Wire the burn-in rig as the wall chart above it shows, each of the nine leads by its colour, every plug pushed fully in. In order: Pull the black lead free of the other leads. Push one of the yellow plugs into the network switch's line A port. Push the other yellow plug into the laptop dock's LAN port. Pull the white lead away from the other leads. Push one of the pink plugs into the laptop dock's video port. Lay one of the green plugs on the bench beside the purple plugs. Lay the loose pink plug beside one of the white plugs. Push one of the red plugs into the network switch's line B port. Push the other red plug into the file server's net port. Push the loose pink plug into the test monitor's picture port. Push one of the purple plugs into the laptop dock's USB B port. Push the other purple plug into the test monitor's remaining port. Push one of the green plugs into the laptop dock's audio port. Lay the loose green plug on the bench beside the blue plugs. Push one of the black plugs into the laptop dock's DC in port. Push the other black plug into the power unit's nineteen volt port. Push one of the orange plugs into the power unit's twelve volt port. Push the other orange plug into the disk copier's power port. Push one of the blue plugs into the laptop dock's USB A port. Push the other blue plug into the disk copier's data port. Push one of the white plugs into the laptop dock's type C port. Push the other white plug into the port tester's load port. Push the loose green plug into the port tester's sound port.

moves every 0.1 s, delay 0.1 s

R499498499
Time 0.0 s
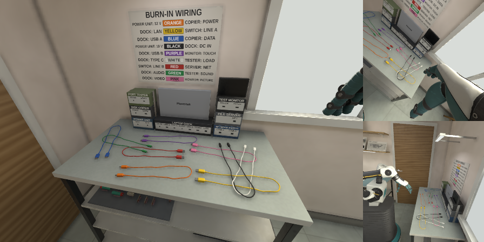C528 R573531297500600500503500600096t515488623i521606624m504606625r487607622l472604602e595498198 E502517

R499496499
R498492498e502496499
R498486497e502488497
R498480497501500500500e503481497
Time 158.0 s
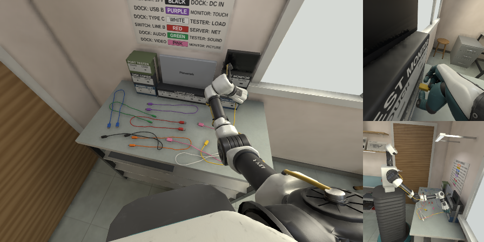C553 R580645398512587549597500477013t517527607i518567608m507543574r490540566l478539560e545612300 E487552

hold
Ri501494500
Ri501494500
Rt500502500i500500499
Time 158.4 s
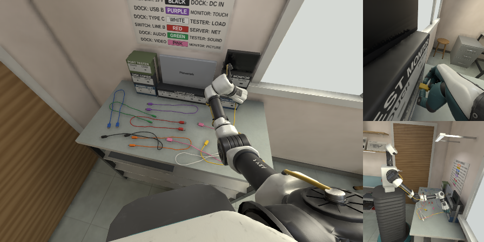C553 R580646398512587548597500477005t517532607i518561609m507543574r490540566l478539560e545612300 E487552

Rt501503500
Rt501505497i501492496m500500499r500500499l500500499
Rt502512493i503483492m500500497r500500497l501500498
Rt503518488i505478486l501500497
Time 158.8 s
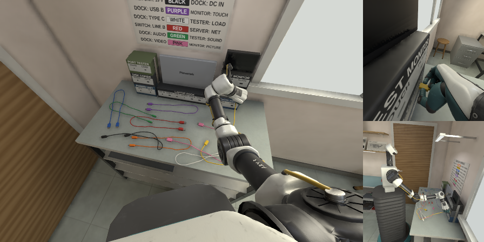C553 R580646398512587548597500477003t518534606i518560608m507543574r490540566l478539559e545612300 E487552

Rt502519488m500500497r500500497
Rt502520488i504478486m500500497r500500497l501500497
Rm500500497r500500497
Ri505478485m500500497r500500497l500501498
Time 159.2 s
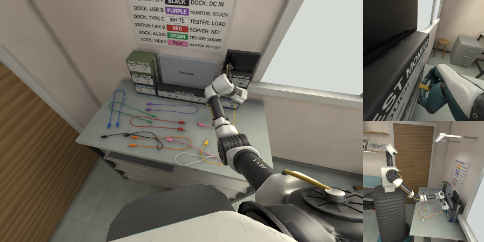C553 R580645398512587548597500477003t518534607i518559609m507543570r490540562l479539555e545612300 E487552

Rt502520487m500500497r500500497l500500498
hold
Rm500500497r500501498l500501498
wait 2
R498499498500500501500m500501498r499501499l500501499
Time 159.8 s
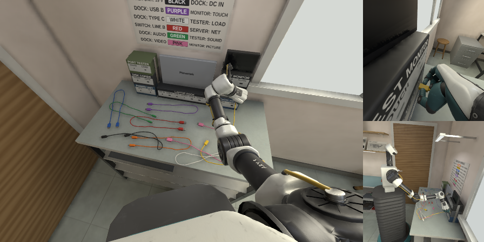C553 R580645398512587548597500477003t518534607i518559609m507544565r491541558l479540552e545612300 E487552

R497499496
R497499494
R497499492r500501499
R497499491
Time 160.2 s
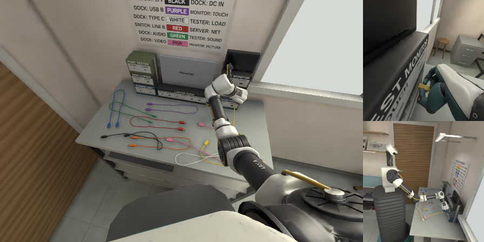C553 R579645397511587549597501477003t519534607i518559609m507545563r490541557l478541551e545613299 E487552

R496499490
R496498489
R496498489
R496499488
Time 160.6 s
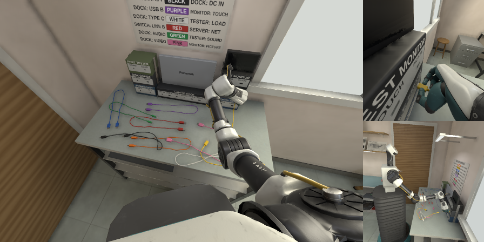C553 R579645395511587549597501477003t521533607i518558609m507545563r490542556l478541551e545614297 E487552

R496498487
R496498486
R497499487
R498499492
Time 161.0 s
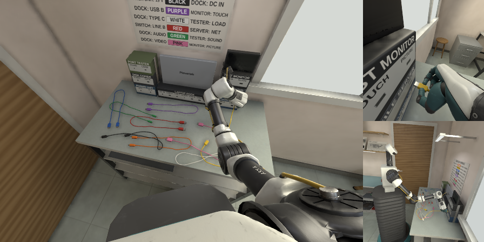C553 R578645391511587548597501477003t520533607i518558609m507545563r490542556l478541551e546617295 E487552

Rt498521486r500501499l500501500
hold
hold
hold
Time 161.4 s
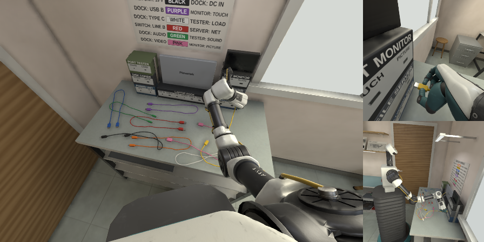C553 R578646389511587548597501477003t519533607i518558609m507545563r490543556l478542551e546618293 E487552

hold
R500497498
R500497498
hold
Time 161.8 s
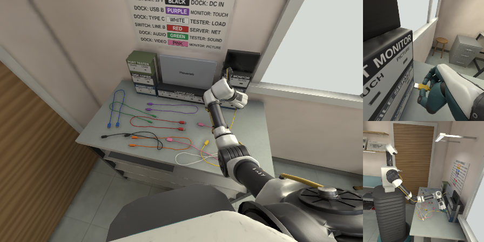C553 R578645389511587548597501477003t517533607i518558610m507545563r490543556l478542551e546618293 E487552

hold
R496501493
R492504486500499500500
R486511478
R482515474500498499500
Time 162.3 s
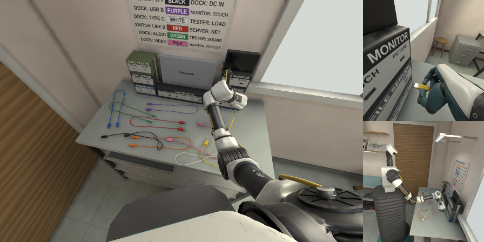C553 R576647386511587548597501478003t517533607i518558610m507545563r490543556l478542551e546620290 E487552

R480519475500498499500
R481519479500497500500
R485516486
R490510491500499500500
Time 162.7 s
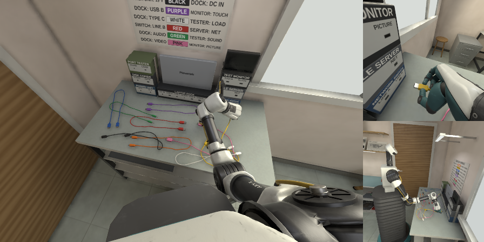C553 R569655377510587549598500481003t517533607i518558610m507545563r490543556l478542551e542627280 E487552

R495504495500499500500
hold
hold
R499498499
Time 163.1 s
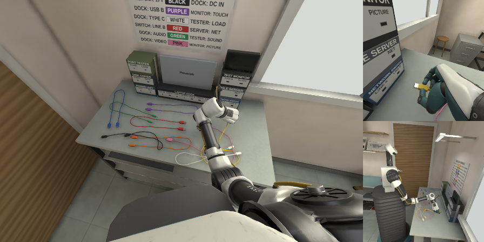C553 R566658375509587549598500482003t517533607i518558610m507545563r490543556l478542551e540628277 E487552

B500500501
B500500511
B501499528
B502498543
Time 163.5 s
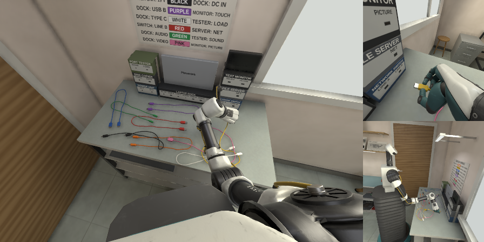C553 R566658375509587549598500482003t517533607i518558610m507545563r490543556l478542551e541628276 E487552

B502498548
B502499542
B502500526
hold
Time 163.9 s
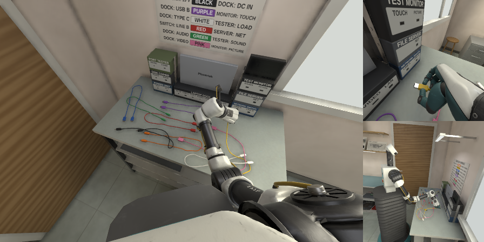C553 R566658375509587549598500482003t517533607i518558610m507545563r490543556l478542551e540628276 E487552

hold
Rt501520487i505478483
hold
hold
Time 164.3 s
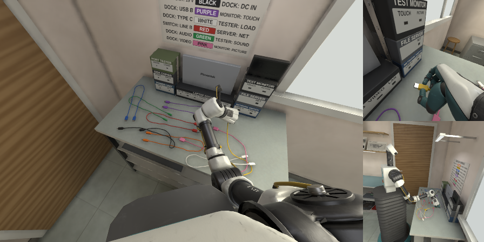C553 R566658375509587549598500482003t517533607i518558610m507545563r490543556l478542551e540628277 E487552

hold
hold
hold
R504497497500503499500
R511497496499506499500
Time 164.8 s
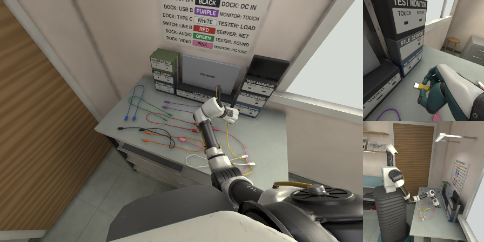C553 R566658375509587549598500482003t517533607i518558610m507545563r490543556l478542551e540628277 E487552

R519498496498509498500
R525502498498511497500
R529507506498511498500
R529512515498510499500
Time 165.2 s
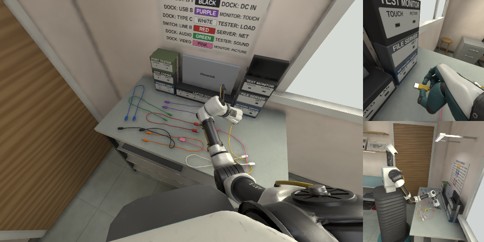C553 R574658374517588545595497470003t517533607i518558610m507545563r490543556l478542551e543627280 E487552

R523513518499507500500
R516512515500504500500
R510508510500503500500
R505505506
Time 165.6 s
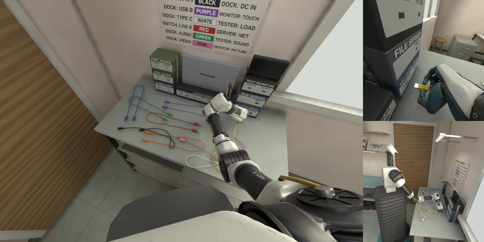C553 R585664380522588541592496460003t517533607i518558610m507545563r490543556l478542551e547620290 E487552

R502501503500501500500
hold
hold
hold
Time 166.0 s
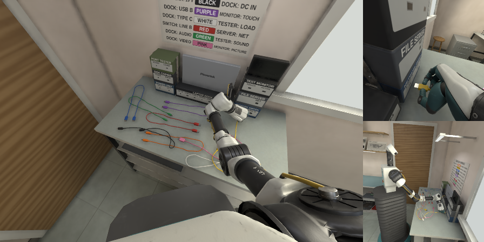C553 R586666382523588541591496458003t517533607i518558610m507545563r490543556l478542551e547618294 E487552

R500498502500501500500
R501498505
R501498506501501500500
R501498505
R502498504
